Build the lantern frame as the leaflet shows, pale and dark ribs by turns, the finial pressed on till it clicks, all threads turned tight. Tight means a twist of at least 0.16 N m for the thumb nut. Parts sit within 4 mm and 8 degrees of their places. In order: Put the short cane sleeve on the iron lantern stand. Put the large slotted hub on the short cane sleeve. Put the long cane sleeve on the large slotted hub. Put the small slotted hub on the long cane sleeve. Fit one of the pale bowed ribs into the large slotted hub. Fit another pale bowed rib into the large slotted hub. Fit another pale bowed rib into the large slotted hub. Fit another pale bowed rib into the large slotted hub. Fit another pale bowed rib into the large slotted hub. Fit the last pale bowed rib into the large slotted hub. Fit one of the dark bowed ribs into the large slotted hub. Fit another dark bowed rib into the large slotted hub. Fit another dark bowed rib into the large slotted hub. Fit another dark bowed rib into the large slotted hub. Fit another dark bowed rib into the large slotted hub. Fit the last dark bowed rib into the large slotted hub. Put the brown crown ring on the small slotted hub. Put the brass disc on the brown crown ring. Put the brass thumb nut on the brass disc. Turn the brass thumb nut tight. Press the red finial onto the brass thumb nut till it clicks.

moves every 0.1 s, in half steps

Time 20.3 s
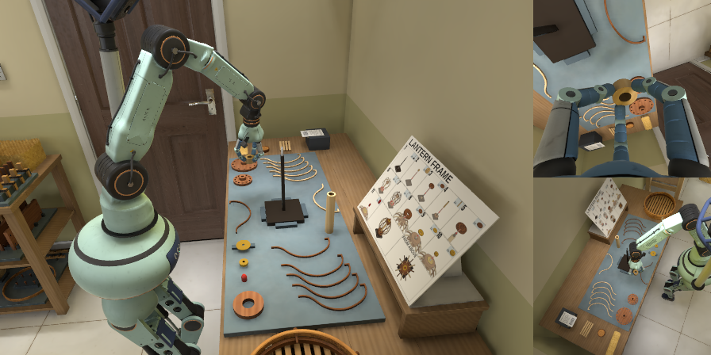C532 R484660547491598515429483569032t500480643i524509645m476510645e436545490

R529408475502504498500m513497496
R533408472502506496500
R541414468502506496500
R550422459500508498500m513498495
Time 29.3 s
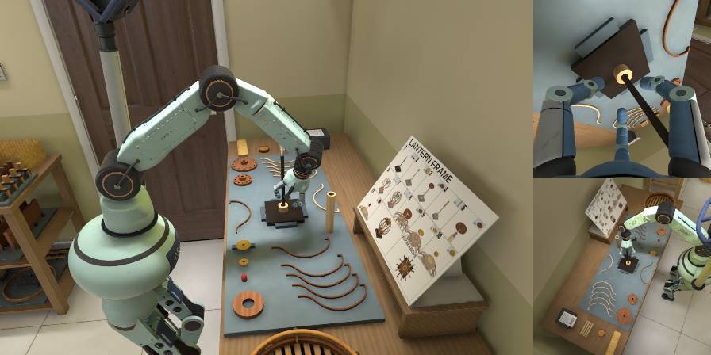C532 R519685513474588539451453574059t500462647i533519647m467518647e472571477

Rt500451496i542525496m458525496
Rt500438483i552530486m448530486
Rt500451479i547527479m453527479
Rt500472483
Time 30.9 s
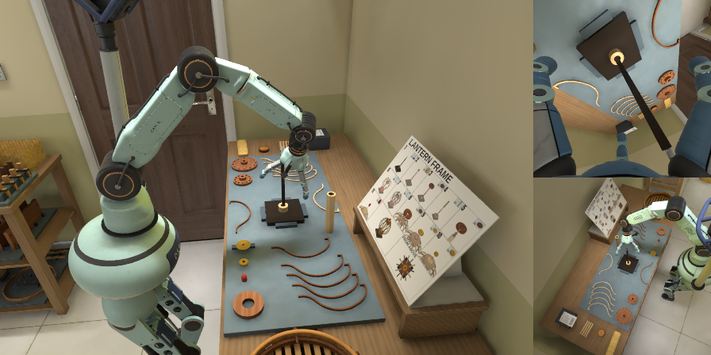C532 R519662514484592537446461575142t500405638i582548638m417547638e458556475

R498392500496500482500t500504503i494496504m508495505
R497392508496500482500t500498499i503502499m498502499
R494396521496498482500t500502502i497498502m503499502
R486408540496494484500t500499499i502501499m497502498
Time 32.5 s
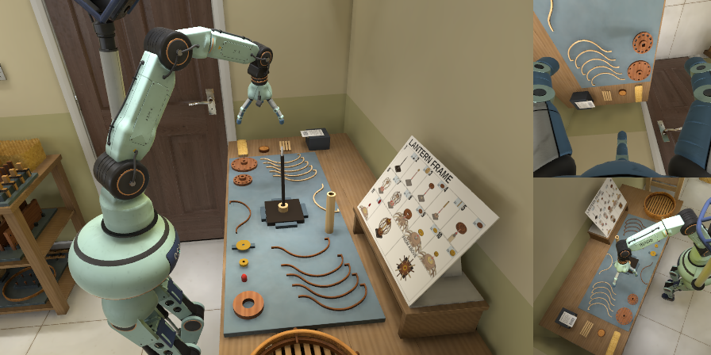C532 R494629576497597525415484550142t500406639i581547639m419547640e438549499

R467548590494490499500
R470566576492492499500
R473582563488494501500
R477590553488496503500
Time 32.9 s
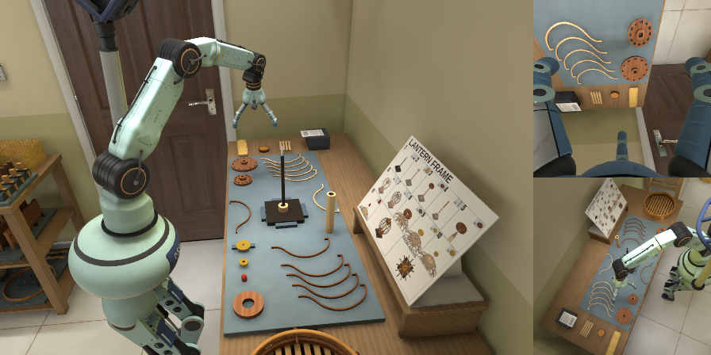C532 R487643593495598517412488545142t500406639i581547639m419547640e440559514

R481594548488498501500
R481596548488498499500
R483598548490498499500
R483596548492498499500
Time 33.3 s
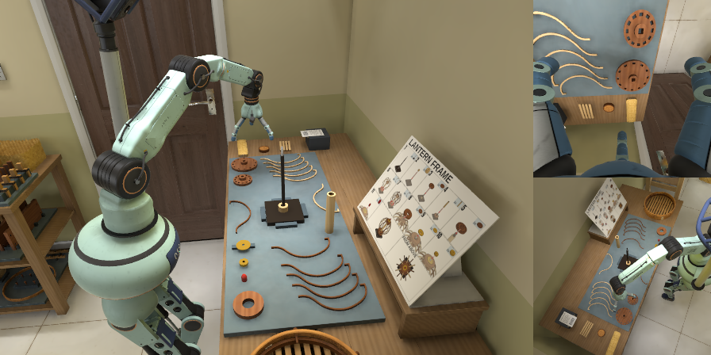C532 R483664604494600508411491545142t500406639i581547639m419547640e443575528

R481596548492498497500
R481594546491500495500
R483592544493500495500
R486578538497500494500
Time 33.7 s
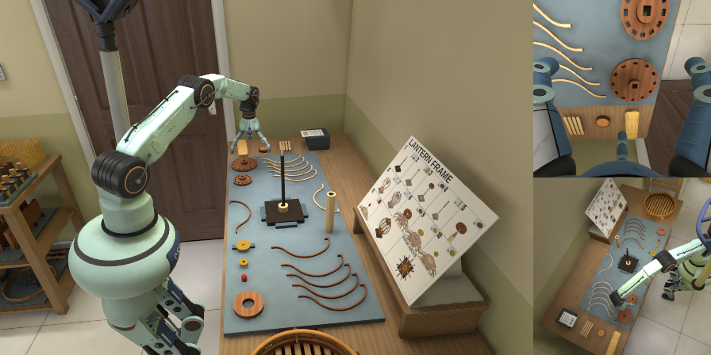C532 R479685613497600501410497544142t500406639i581547639m419547640e442594540

R489556527499500494500
R494532515
R499514506
R500506504
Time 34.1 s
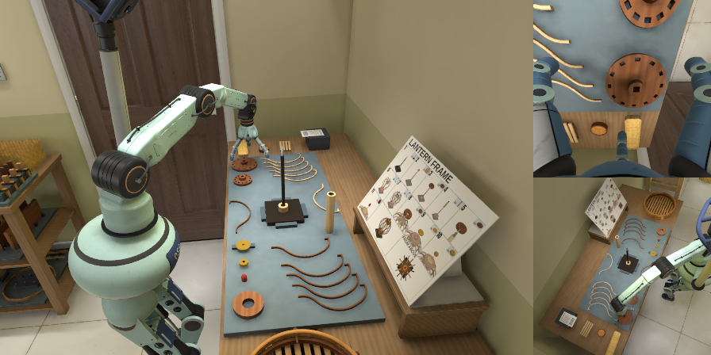C532 R477693617499600500410499544142t500406639i581547639m419547640e441602543

hold
hold
hold
R498516498
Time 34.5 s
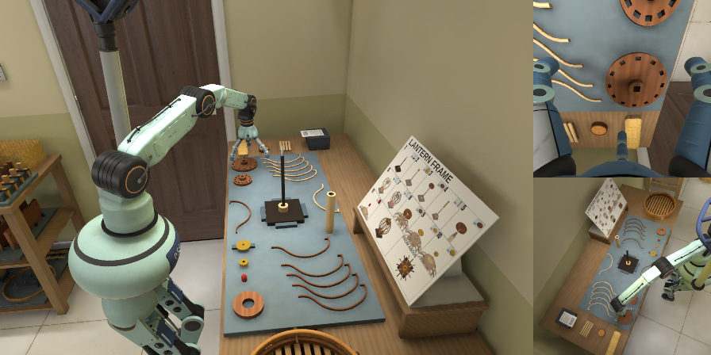C532 R477693618499600501410499544142t500406639i581547639m419547640e441602543

R498534498
R498546500498498498500
R498548502
R498544500
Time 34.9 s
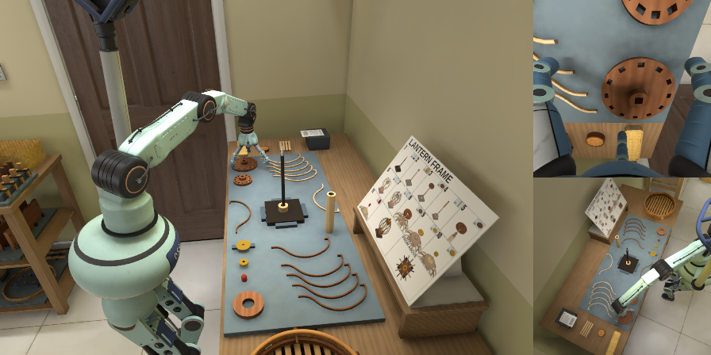C532 R476703617500600499410500544142t500406639i581547639m419547640e441607545

R500534498
R500518500
hold
hold
R500500500t500504503i496498503m505497504
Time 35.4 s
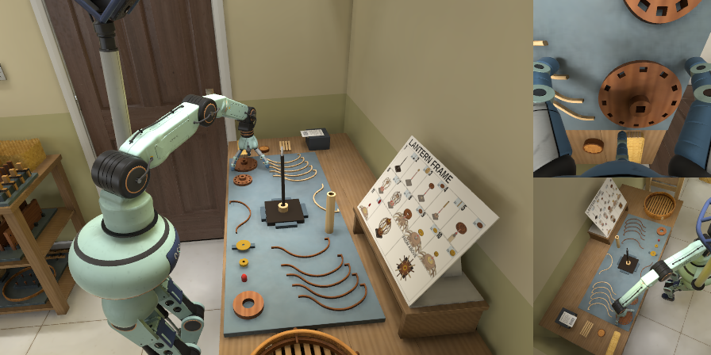C532 R476707617500600499410500544142t500406639i581547639m419547640e441610545

Rt500510507i490495507m511494507
Rt500510507m511494507
Rt500510505i490494505m511494504
Rt500509502i490494502m509494501
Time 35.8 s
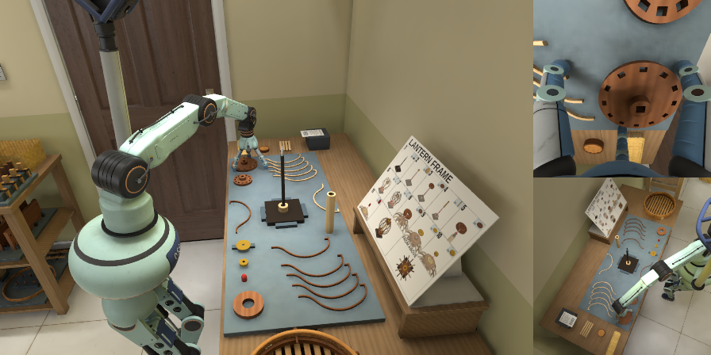C532 R476707617500600500410500544142t500416646i572542646m429541646e441610545

Rt500507501i491495501m506496501
Rt500505500i499500501m499501501
Rt500505500
Rt500509500
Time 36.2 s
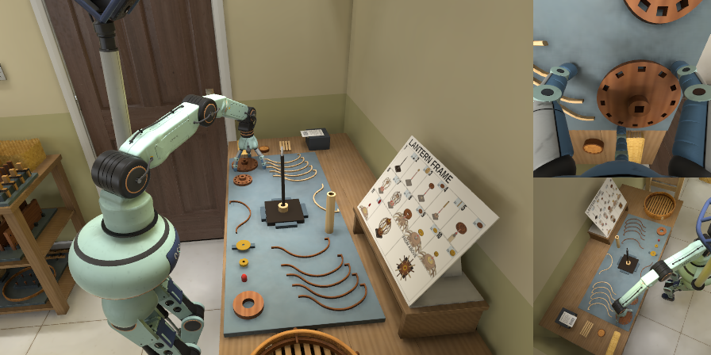C532 R476707617500600500410500544142t500425647i570540646m429540646e441610545

Rt500509500
Rt500508500
Rt500505500
Rt500504500
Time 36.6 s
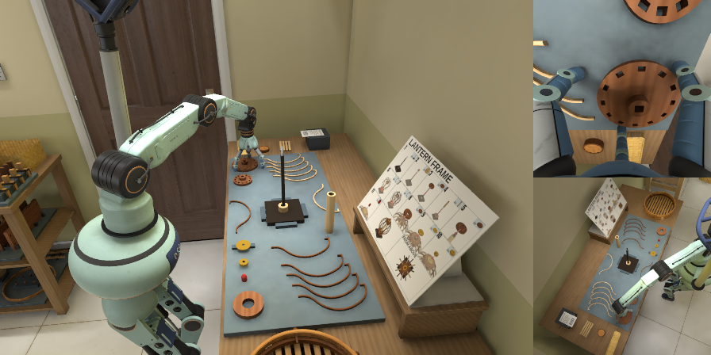C532 R476707617500600500410500544135t500436647i570540647m429540647e441610545

Rt500503500
hold
Rt500502500
Rt500499500
Rt500494500i494497502m506497502
Rt500499501i487493504m513493504
Rt500507502i480489506m520489506
Ri480489505m520490505
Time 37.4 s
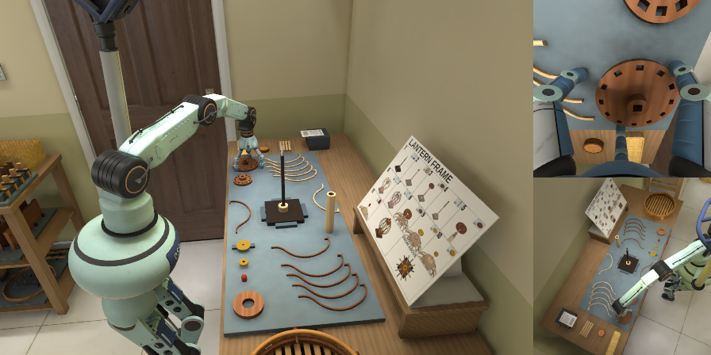C532 R476707617500600500410500544128t500439648i568536648m431536648e441610545

Rt500507501i480491505m520492505
hold
hold
hold
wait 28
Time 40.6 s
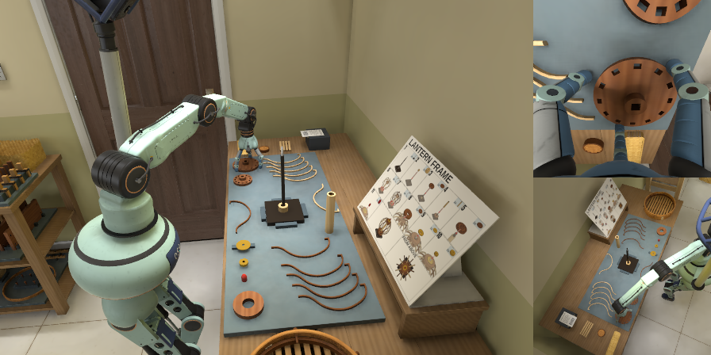C532 R476707617500600500410500544123t500444649i568533648m431534648e441610545

R502484500
R502464496
R504444483498500500500
R509434467496498502500
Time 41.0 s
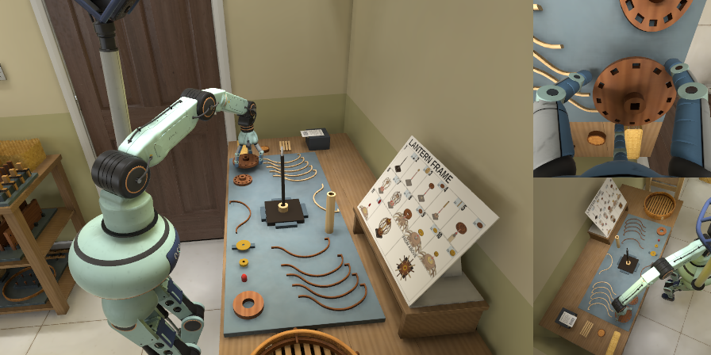C532 R477698615500600499410500543122t500444649i568532649m431533648e441604544

R518430446494496505500
R523432429493496507500
R524434421493498507500
R526432419494498505500
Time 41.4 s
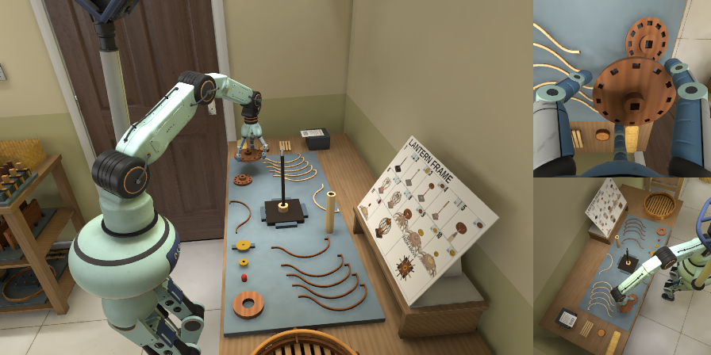C532 R482683600496600495409499541122t500444649i568532649m431533648e444587535

R526434421494496505500
R526432419
R526432419496498504500
R526432419
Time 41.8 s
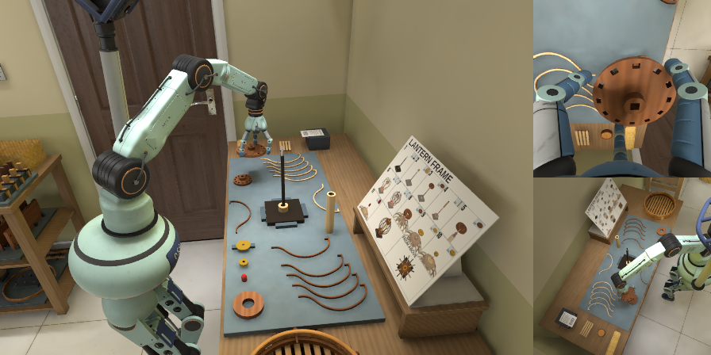C532 R488669582494600493408497540122t500444649i568532649m431533648e446572523

R526434419
R524434419
R524432419500500502500
R526434421502502500500
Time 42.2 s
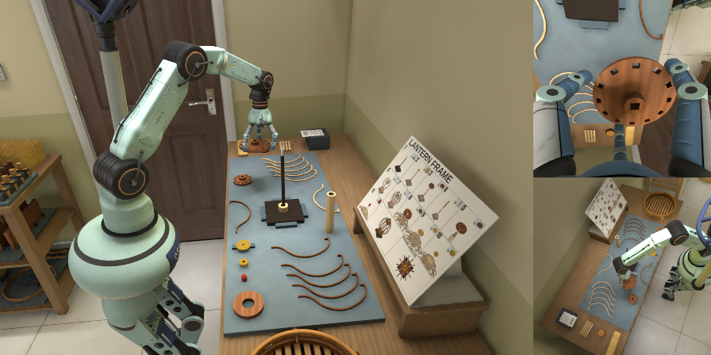C532 R492656567493600493408496539122t500444649i568532649m431533648e444559510

R526432419
R524432419502502498500
R524434419504502498500
R524434419504504496500
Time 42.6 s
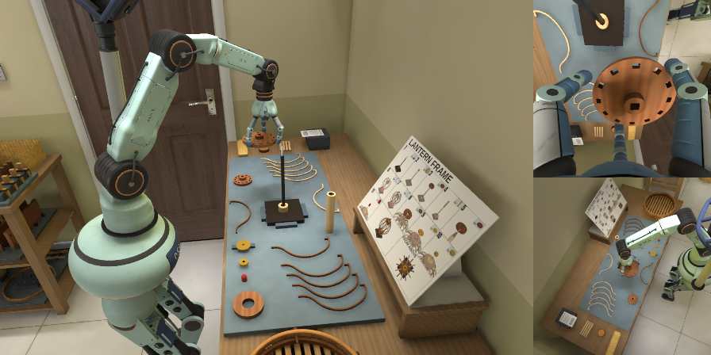C532 R499640547495600497409497541122t500444649i568532649m431533648e440549496

R524436423503504494500
R521442431503504494500
R514456446
R510470465502502498500
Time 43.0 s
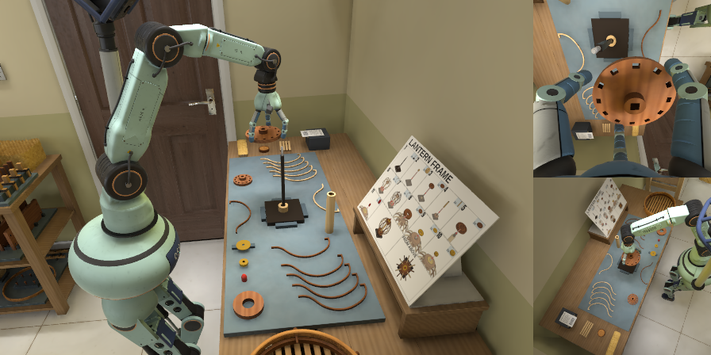C532 R503629534499600500410499544122t500444649i568532649m431533648e435543486

R508484481
R503492492
hold
hold
hold
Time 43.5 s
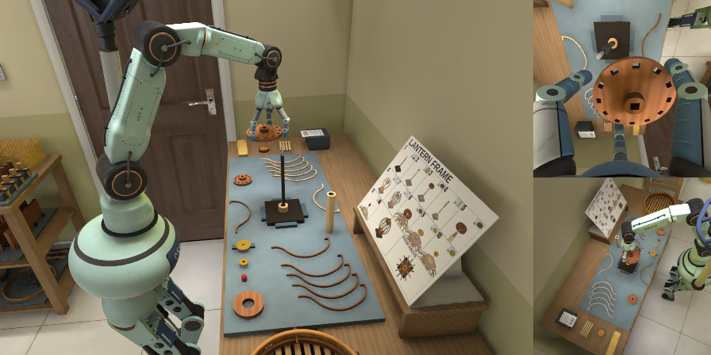C532 R504627532499600500410499544122t500444649i568532649m431533648e434542484

hold
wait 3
R515500488500500498500
R529502475
R544504461498502500500
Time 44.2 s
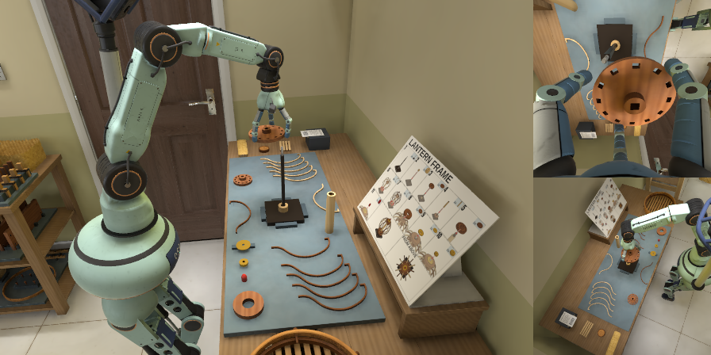C532 R506627531500600500410500544122t500444649i568532649m431533648e435543484

R553504452498502500500
R553508452
R544512459
R526524477
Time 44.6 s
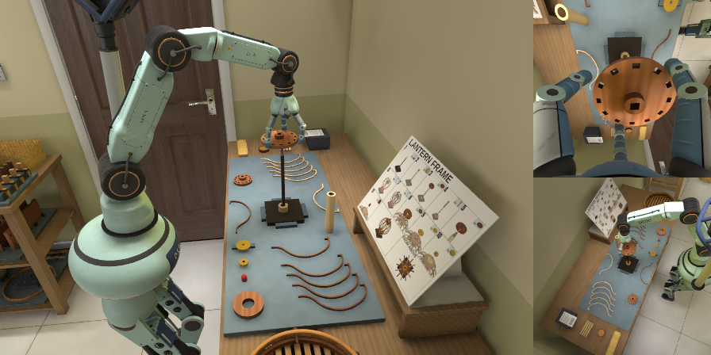C532 R518629520500600499410500545122t500444649i568532649m431533648e442545482

R509536493498500498500
R502544498
R500542500
R500538500
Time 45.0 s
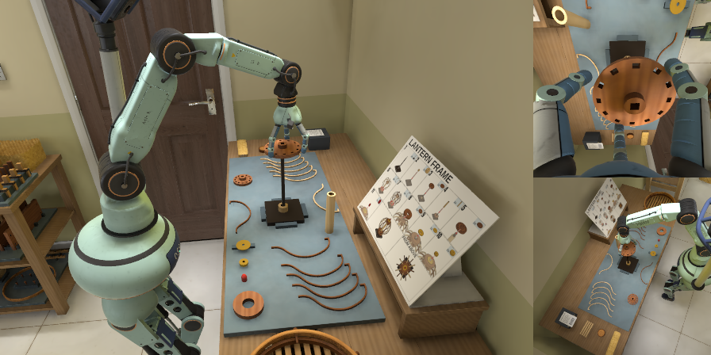C532 R519638519501600498410501544122t500444649i568532649m431533648e444547483

R500534500
R498526500
R498518500
R500510500
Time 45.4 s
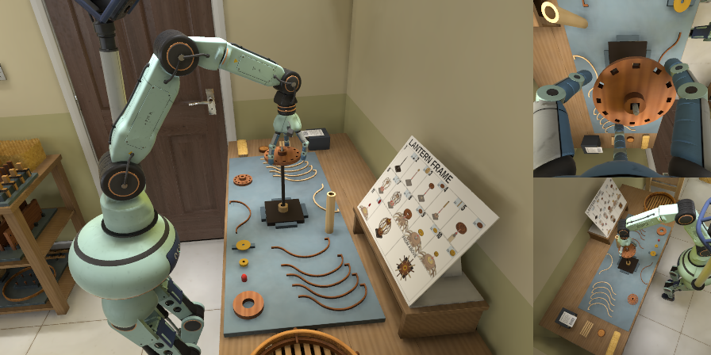C532 R519644519501600498410501544122t500444649i568532649m431533648e446548484

hold
hold
R500500500
hold
hold
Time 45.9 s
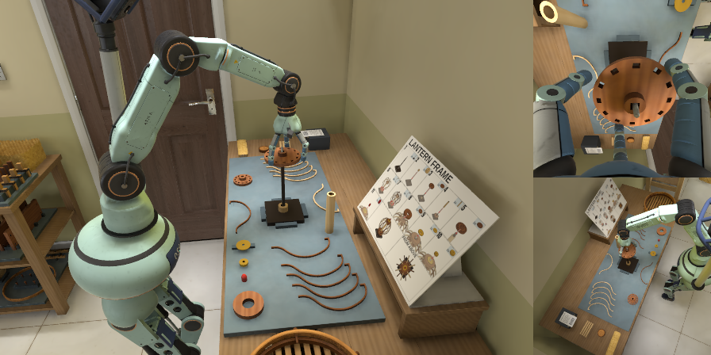C532 R519645519501600498410501545122t500444649i568532649m431533648e446548484

hold
R502510500505500510500
R504522500512502521500
R506530497515500527500
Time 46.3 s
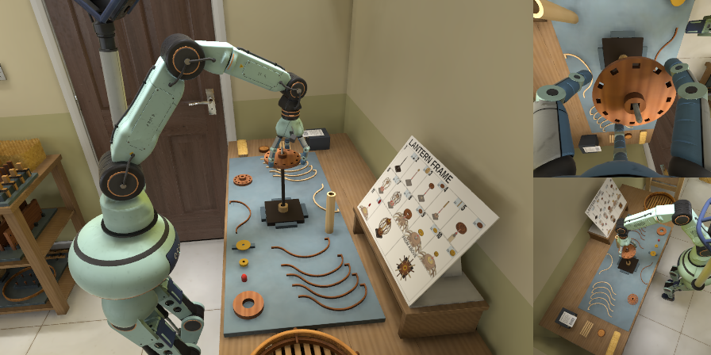C532 R519648519491599504411490545122t500444649i568532648m431533648e449551484

R506534497515500529500
R506538497515500529500
R506544497513500525500
R504556500507500513500
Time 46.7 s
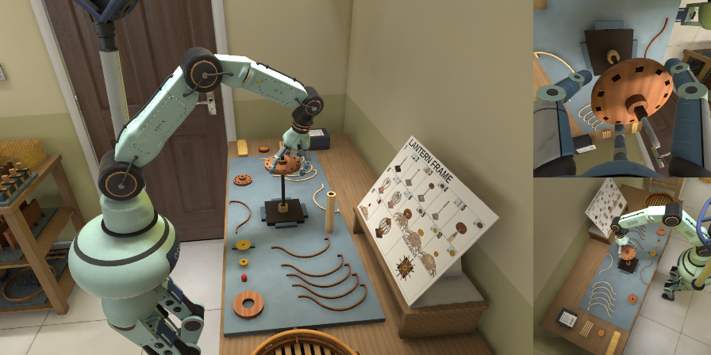C532 R519656519472595513415469543122t500444649i569532648m432533648e460560484

R502570500
R502582500m519495504
R502584500
R502584498
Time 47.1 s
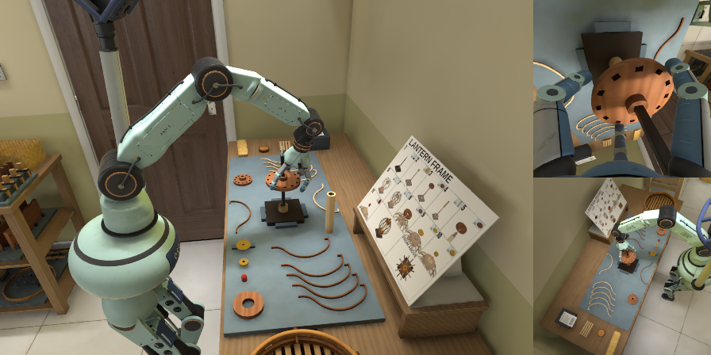C532 R519672519472595513415469542122t500444649i569532648m432533648e466567486

R502582498
R502582500
R502576500
R502558500
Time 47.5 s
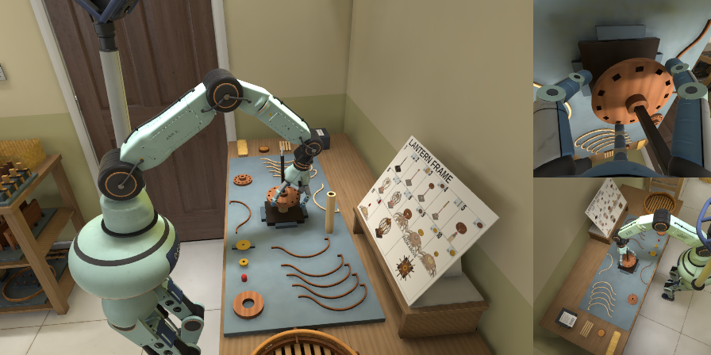C532 R519691519472595513415469543122t500444649i569532648m432533648e472575487

R502540498
R502530498500500500500
R502524500
R502514500
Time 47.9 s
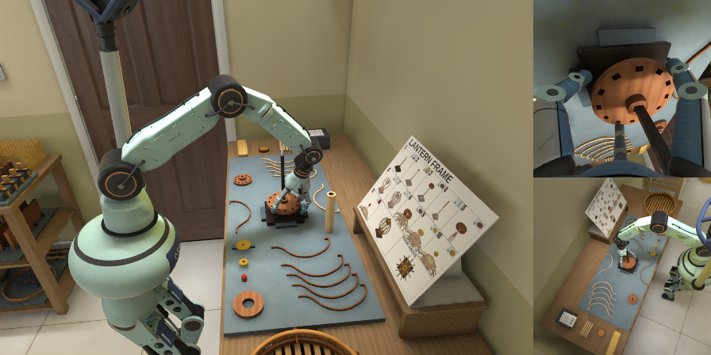C532 R519698519472595513415469543122t500444649i569532648m432533648e475580488

hold
hold
hold
hold
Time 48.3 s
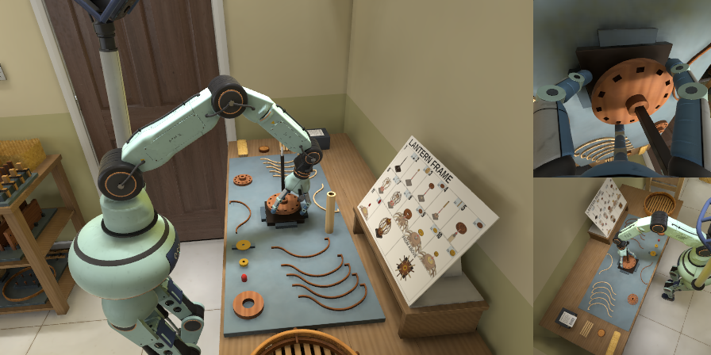C532 R519698519472595513415469543122t500444649i568533648m432533648e475580488

Rt500498500i483494504m517494504
Rt500488500i491499502m509499502
Rt500480499i501504499m499504499
Rt500477498i503509498m495507498
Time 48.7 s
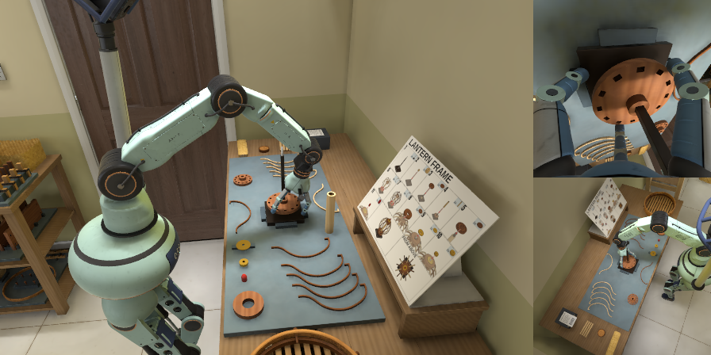C532 R519697519473595513415470543132t500433649i570534648m430535648e475580488

Rt500478496i505507497m495507497
Rt500487497i503507498m497506498
Rt500494498i501503499m500503499
Rt500498500m501501500
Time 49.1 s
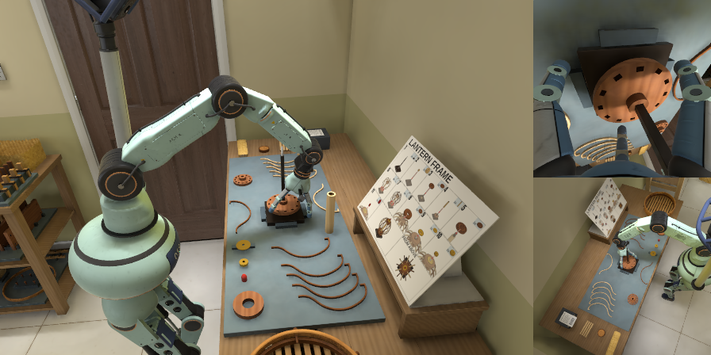C532 R519698519472595513415469543142t500416645i573542646m428542646e475580488

R500500500
hold
Rt500501500
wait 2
R506482497
R512462495t500503501i497498501m503498501
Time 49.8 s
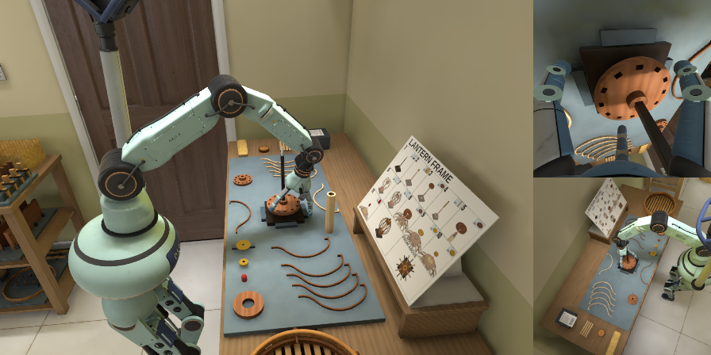C532 R520695518472595513415469543142t500417646i572542646m428542646e475580488

R517442490t500506502i495497502m505497502
R521430490t500506501i496498501m503498501
R521432490500500498500t500512500i489494500m511494500
R517446490500500496500
